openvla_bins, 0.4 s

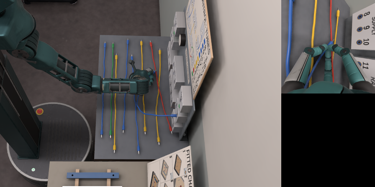R 49 -96 1826, 46 -22 86, 89 16 -43, 2, tips 0 -10 154, 6 3 153, -10 6 154. Base. Camera 2428, 6 -45 -89

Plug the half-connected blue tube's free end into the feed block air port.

129 145 61 158 142 179 59 128 152 111 103 114 102 157 112 102 128 128 128
